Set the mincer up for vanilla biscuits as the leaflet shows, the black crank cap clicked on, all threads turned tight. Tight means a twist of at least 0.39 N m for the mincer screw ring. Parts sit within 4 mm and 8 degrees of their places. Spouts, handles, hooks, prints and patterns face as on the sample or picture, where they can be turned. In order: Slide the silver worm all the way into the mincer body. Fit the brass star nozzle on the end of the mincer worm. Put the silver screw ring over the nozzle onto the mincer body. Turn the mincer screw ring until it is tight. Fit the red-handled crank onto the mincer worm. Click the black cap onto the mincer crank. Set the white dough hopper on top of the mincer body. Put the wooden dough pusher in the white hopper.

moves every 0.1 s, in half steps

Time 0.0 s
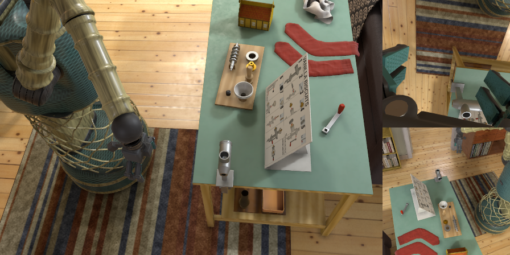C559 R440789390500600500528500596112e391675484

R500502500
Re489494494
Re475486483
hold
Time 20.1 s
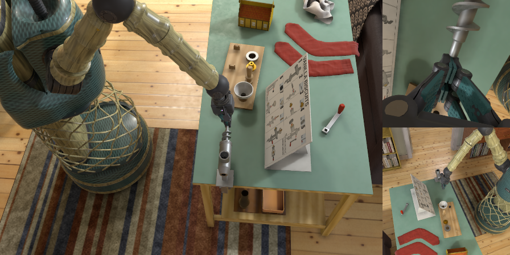C559 R513840458516599498402516510000e435686465

R499498493
R497496492
R497492492
R497492494
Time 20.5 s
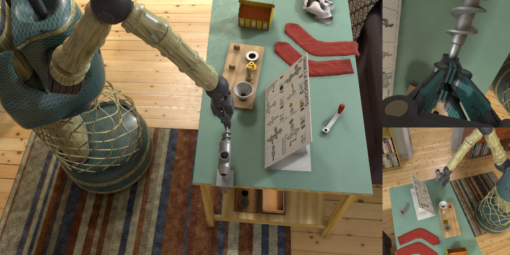C559 R513839457516599498402516510000e434685464

R498492495
R498494495
R497494492
R497498489
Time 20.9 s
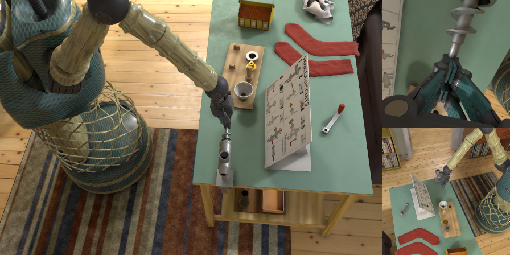C559 R512837455516599498402516510000e432684462

R497500489
R499502488
R500504487
R497504487
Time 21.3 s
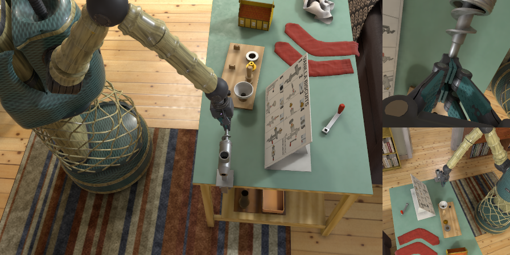C559 R512837452516599498402516510000e432684461

R497502487
R499502488
R499502488
R498502490
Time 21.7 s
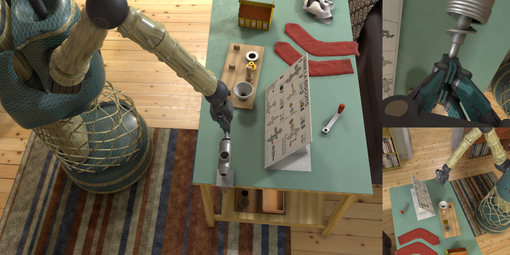C559 R512837450516599498402516510000e431685459

R498500490
R497500487
R497502487
R499502488
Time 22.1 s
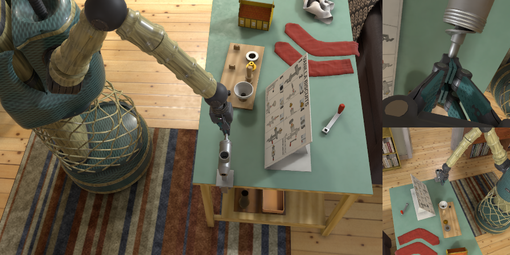C559 R511837448516599498402516510000e431685457

R499502488
R499502488
R497502487
R497502487
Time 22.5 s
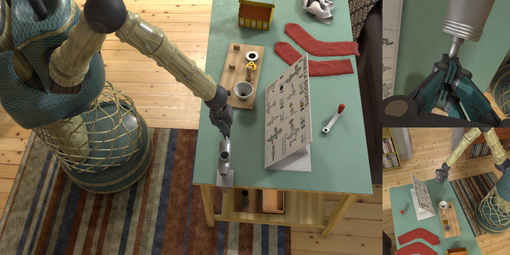C559 R511837445516599498402516510000e430685455

R499502488
R499502488
R499502488
R498502490
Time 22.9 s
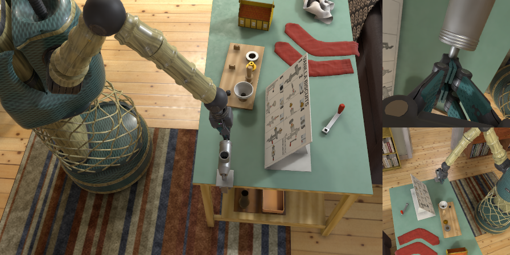C559 R511837442516599498402516510000e430685453

R498502490
R499502488
R497502487
R497502487
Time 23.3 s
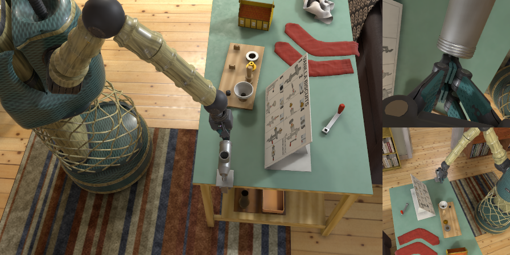C559 R511837440516599498402516510000e429686451

R497502487
R498502490
R497502487
hold
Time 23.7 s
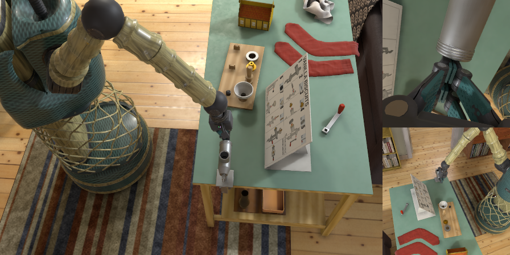C559 R511837439516599498402516510000e429686449

R500502500500500500500
hold
hold
hold
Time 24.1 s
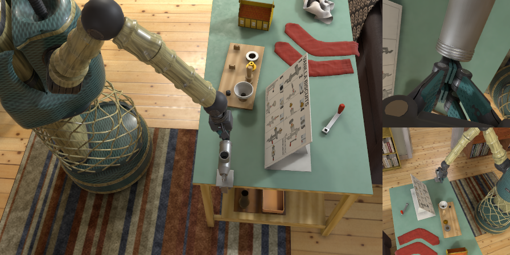C559 R511837439516599498402516510000e429686449

hold
hold
R501492507
R503480520
R510470546499502502500
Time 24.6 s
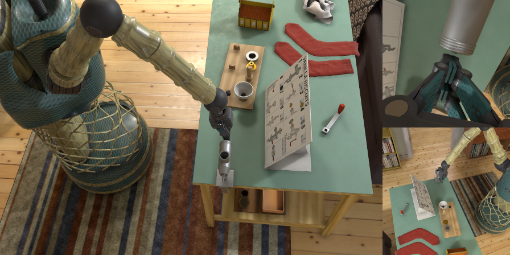C559 R511834442516599498402516510000e428685451

R518466570499502502540
R528474593501504503540
R533486605500504504540
R536496613500504504527
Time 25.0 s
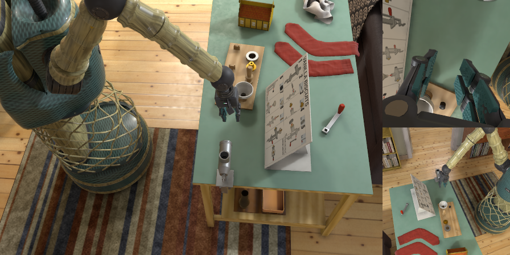C559 R516830459513599497402514513041e430682465

R540498615503506504500
R538500614503506504500e525510578
R538500614503504504500e523514582
R537500616502504505500e521516576
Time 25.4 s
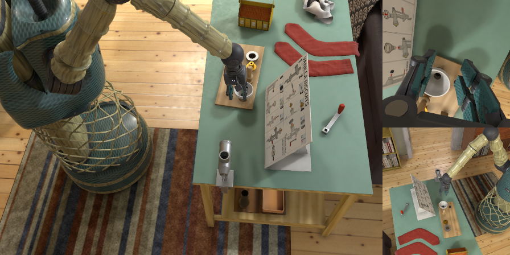C559 R526829487509600498402510517043e436685484

R537498616502504505500e520518571
R538498614503506504500
R538500614503506504500
R539500612503504504500
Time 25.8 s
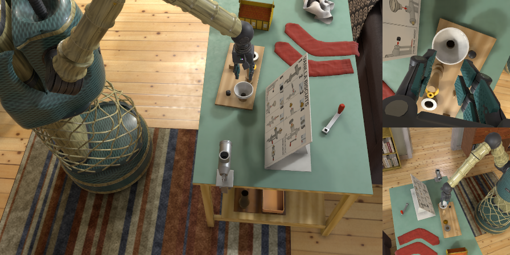C559 R533828509506600498402506521043e441690500

R538504614503504504500
R537510611503506504500
R536520609503506504500e525542569
R530540590503504504500e530548560
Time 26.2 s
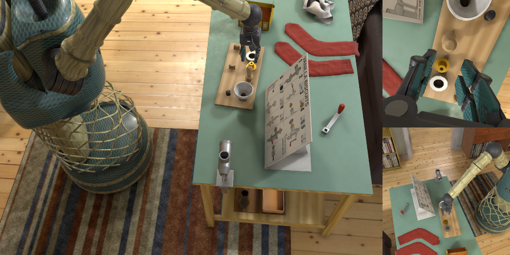C559 R541830533502600499403503525043e447699514

R523556568501504503500e534552543
R514556539501504503500e529542522
R505544516e520526510
R500524504
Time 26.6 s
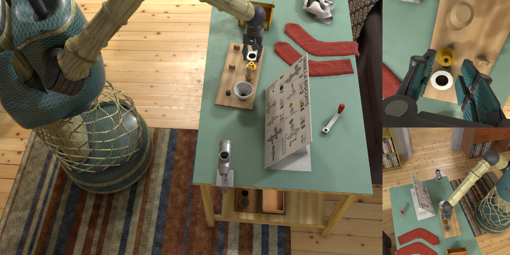C559 R544842543500600499404500527043e453709521

hold
hold
hold
R500502500500502500500
R500508500
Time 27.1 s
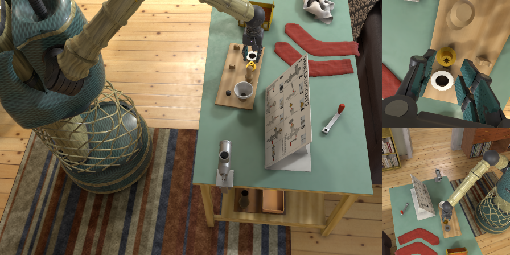C559 R544842543500600500404500528043e454709521

R500522500
R500536500
R500550500
R500552500
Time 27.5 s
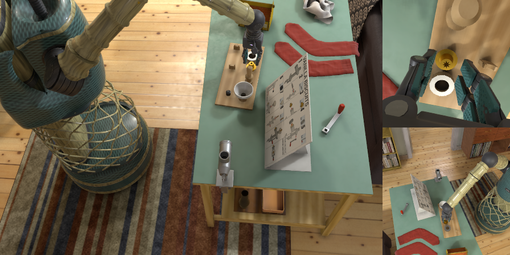C559 R544849543500600499404500528043e456713522

R500546500
R499534502
R499524502
R498514499
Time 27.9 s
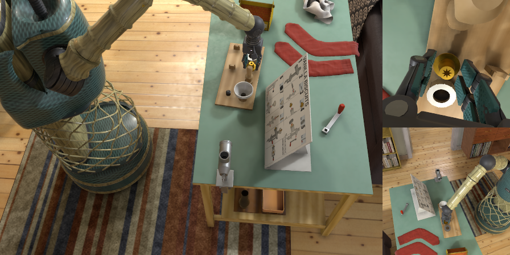C559 R544856543500600500404500528043e459717522

hold
R500502500
R499502502502500501460
R499502502502500501460
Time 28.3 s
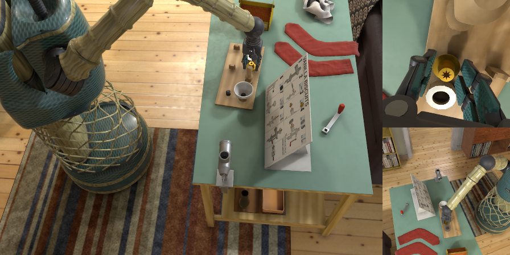C559 R544857543500600500404500528043e460717522

R500502500500500500460
hold
hold
hold
hold
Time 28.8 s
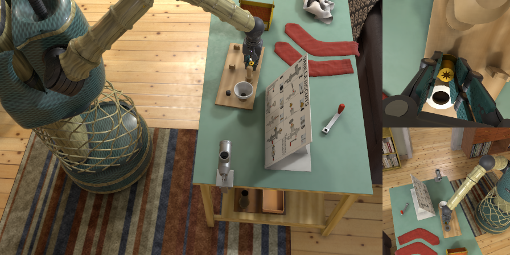C559 R544857543500600500404500528024e460717522

hold
hold
hold
R499502497
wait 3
R500488500
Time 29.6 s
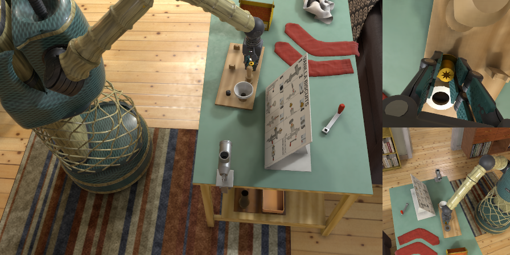C559 R544857543500600500404500528024e460717522

R500472500
R500448500
R498428499e469458500
R499414497499498502500
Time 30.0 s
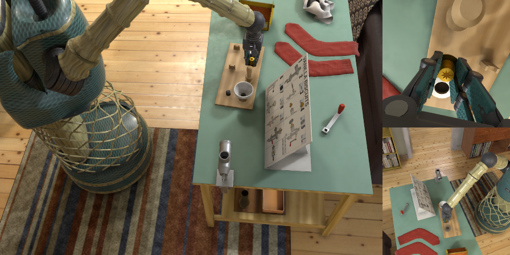C559 R544847543500600500404500528024e456711521

R494414495496498503500
R490418481494494508500
R482424466488488514500
R472440445480482521500
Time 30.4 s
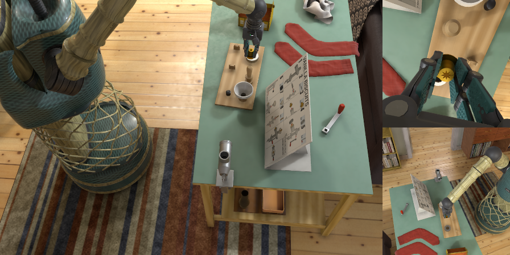C559 R542830540496600497403497524024e449703519

R462462426475476527500
R455484413470472532500
R452502405468470535500e505514516
R450514404467470537500
